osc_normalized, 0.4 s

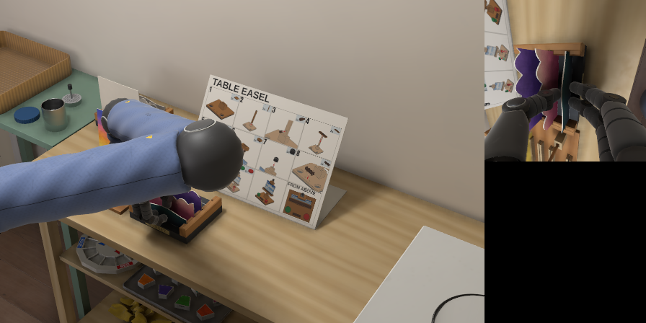R 580 -535 66, 36 -15 -92, -85 36 -39, 13, tips 0 -19 176, 15 17 178, -15 17 177. Base. Camera -790 -1045 1269, 79 17 -59, 21 -98 0

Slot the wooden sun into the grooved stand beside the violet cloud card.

[0.006, 0.004, 0.257, 0.003, 0.006, 0.001, 0.75, 0.000, -0.009, 0.000, 0.000, 0.011, 0.000, 0.000, 0.010, 0.000, 0.000, 0.000, 0.000]
